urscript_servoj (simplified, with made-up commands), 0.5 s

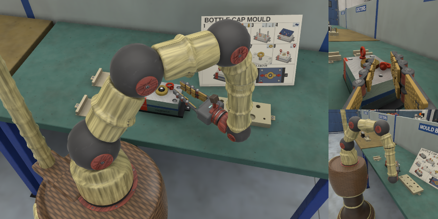R joints 28 35 45 89 73 93 2, 503 53 980, 18 98 0, 97 -18 14, 30. Torso joints 273. Base. Camera -203 -402 1807, 53 40 -75, 59 -81 -2
servoj([0.4815, 0.6136, 0.7928, 1.5511, 1.2718, 1.6223, 0.0287])
rq_move(197)
set_torso([0.273])
set_base([0.000, 0.000, 0.0000])

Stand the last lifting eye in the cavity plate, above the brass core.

servoj([0.3679, 0.2588, 0.7649, 1.7298, 1.2028, 1.1972, -0.0475])
rq_move(127)
set_base([0.000, 0.000, -0.0001])
